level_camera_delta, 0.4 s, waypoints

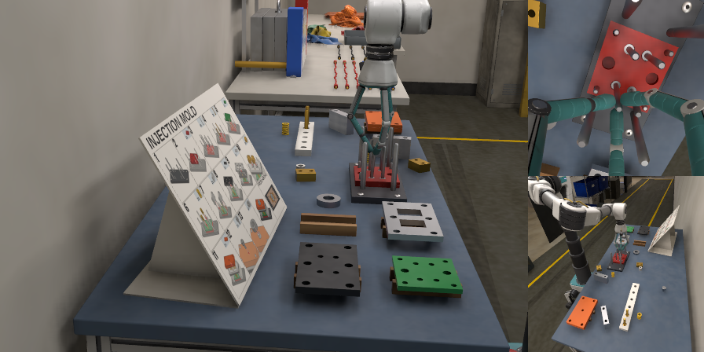R 254 431 1436, 0 100 0, 96 0 -26, 7, tips 0 -7 199, 10 7 199, -9 6 200. Base. Camera 532, 0 33 94, 100 -1 0

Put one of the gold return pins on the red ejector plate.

R499500500500500500506t500495500i502500500m498501500 B501500501
